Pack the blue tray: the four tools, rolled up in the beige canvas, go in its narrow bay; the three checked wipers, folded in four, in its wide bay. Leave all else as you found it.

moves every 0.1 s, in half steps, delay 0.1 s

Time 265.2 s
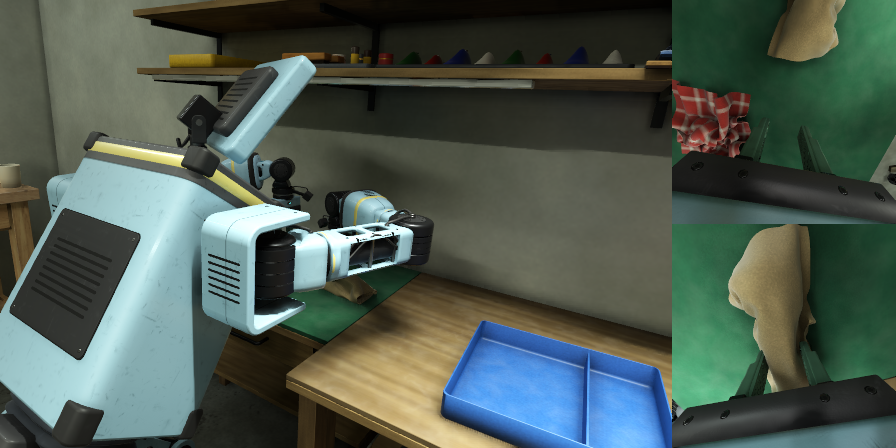C516 R502621538500600501563499578043e539568470 L460605574505600497444500417041e381562570

R500500500500500500510
hold
hold
hold
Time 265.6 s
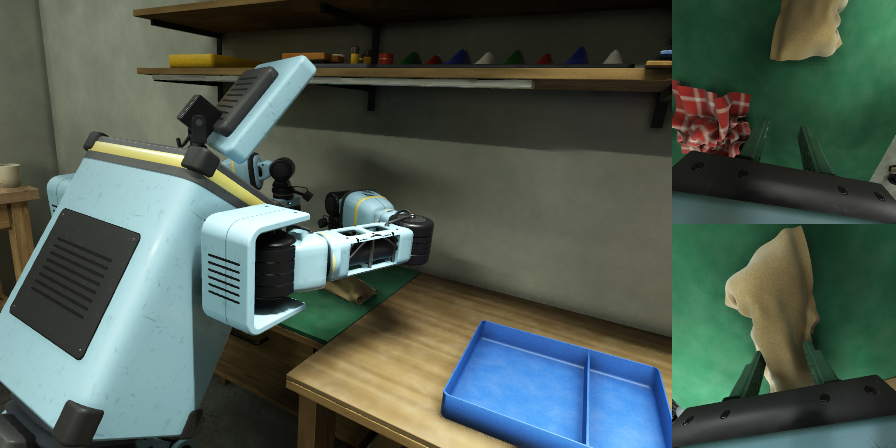C516 R502621538500600501563499578053e539568470 L460605574505600497444500417041e381562570

hold
hold
hold
R500484500498500501500 L506500498
R500466500 L511500495
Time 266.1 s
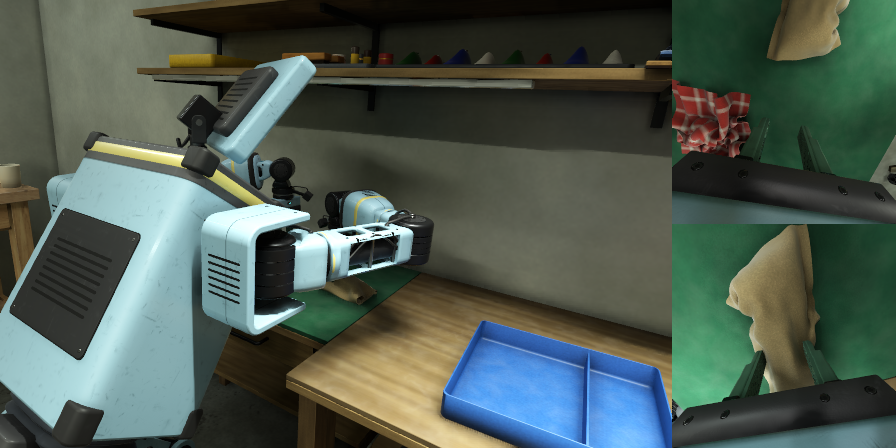C516 R502621538500600500563500578053e539568470 L460605574505600497444500417041e382562570

R502454499 L514500492
R507454497500500500497 L519502490
R523460493 L531504487
R536472487501498502500 L541508485500502500500
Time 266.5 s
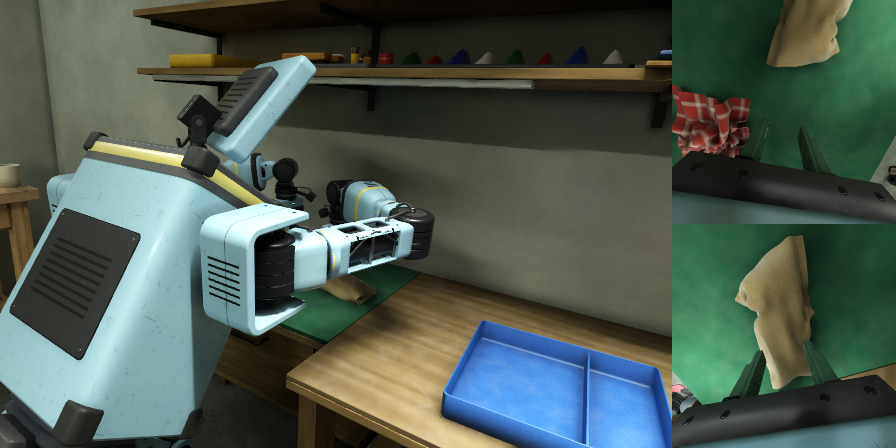C516 R503611538500600500563500578050e540563469 L464605572505600497444500417041e386562569

R545488483 L545510483
R549498482501498502494 L541510485500502500500
R549502482502498504500e522496465 L542510487500502500500
R549504482e520498465 L544510486502502499500
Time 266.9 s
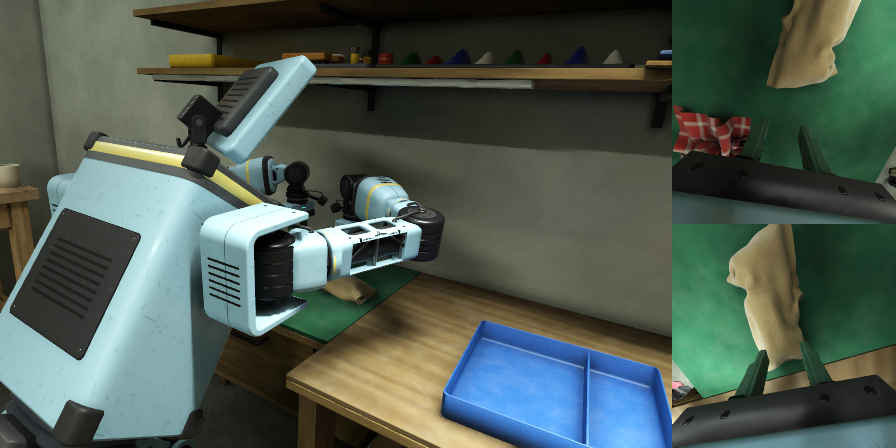C516 R514608534498600501562500579044e545563462 L473607568504600496443500418041e396563566

R548504484501498502500 L543510484502502499500
R543504484501498502497 L538510486500502500500
R534502488501498502500 L530506489500502500500
R525502492 L523504493
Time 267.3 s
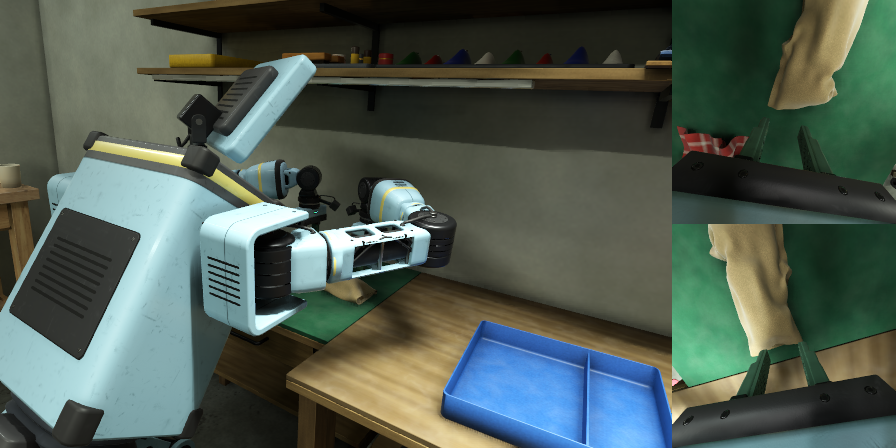C516 R524609531496600502561501579041e548564456 L482609565504600497442500419041e404564563

R513500495 L511502495
R504500498
L500500500
hold
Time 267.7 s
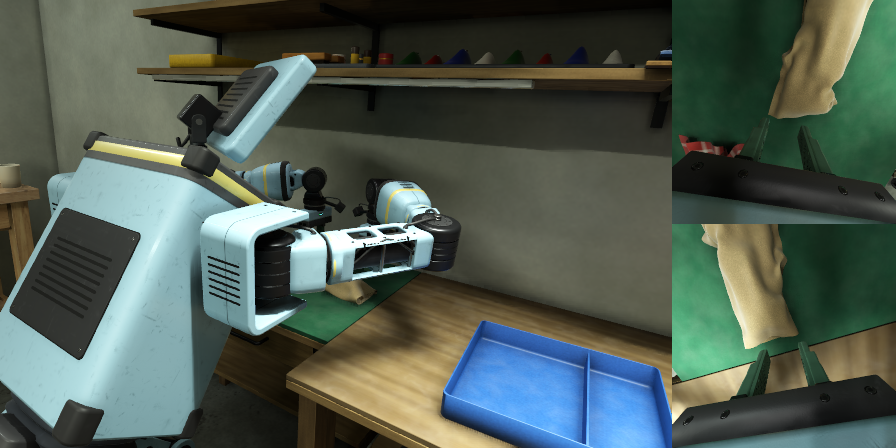C516 R526609530496600502560501580041e548564455 L484610564504600497442500419041e406564562

hold
hold
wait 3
R501510508499498503497 L502508506498502501496
R503518516497494503500 L505516513497502503493
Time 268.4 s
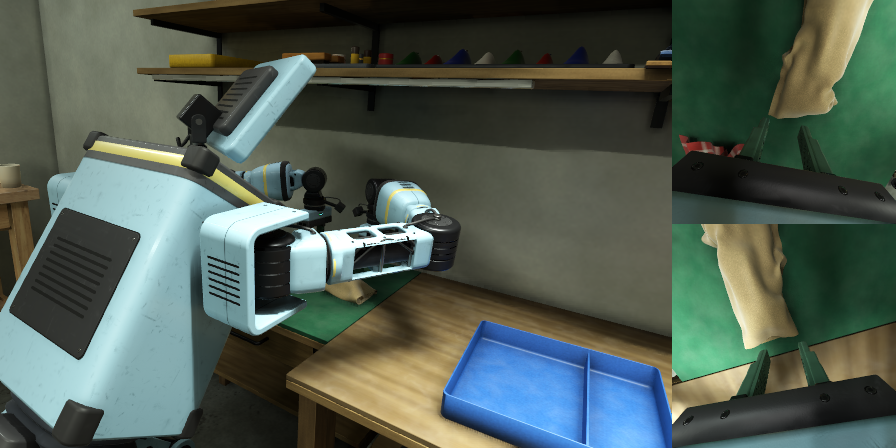C516 R526610530495600502560502580041e548565455 L485610565504600496441500419040e406564562

R504520520495494504500 L507520517497502503500
R504520520497494503494 L504518516497502503500
R503522516497494503500 L504520514496502502500
R502524514497494503500 L505522511496502502500
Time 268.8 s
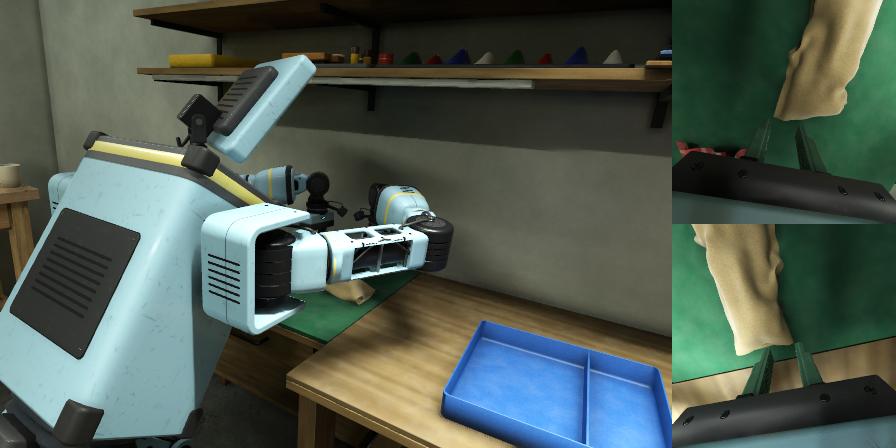C516 R527615535492600498556506583032e546567460 L486615568502600494440496420034e409566560

R502526510 L503526507
R502528504 L502528504500500500497e500506500
R500526500 L500524500500500500497
R499520498 L500518500
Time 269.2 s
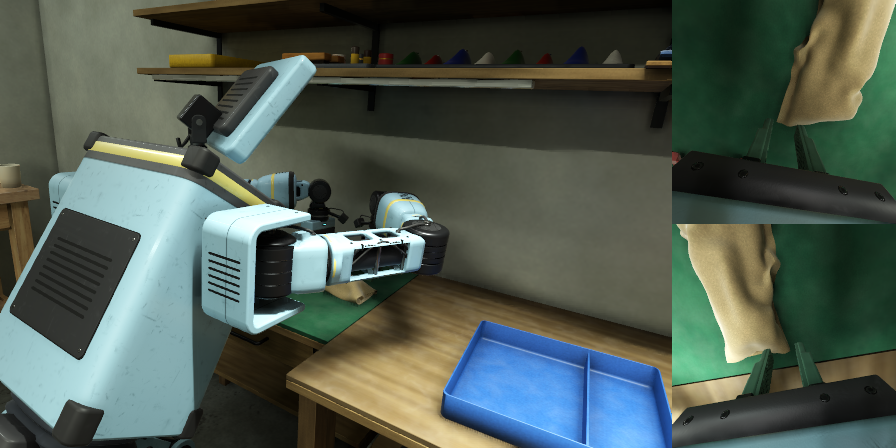C516 R527621536491600497554507584032e545570461 L486620569501600493439495421031e410568560

R500510500
hold
L500500500
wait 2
R500504500 L500504500
R500508500 L500508500
